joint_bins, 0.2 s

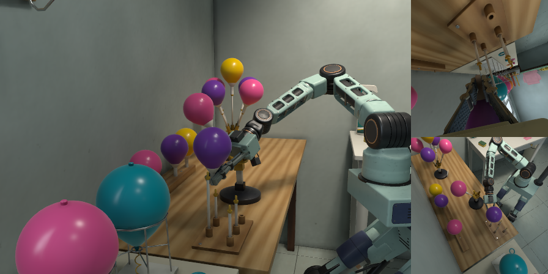R joints 87 68 79 126 -22 12 -61, 543 5 158, 61 64 -46, -72 69 -1, 13. Torso joints 205. Base. Camera 591 1079 517, -2 -98 -22, -100 3 -3

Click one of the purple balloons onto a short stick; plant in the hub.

130 127 128 129 135 130 121 0 127 128 128 128
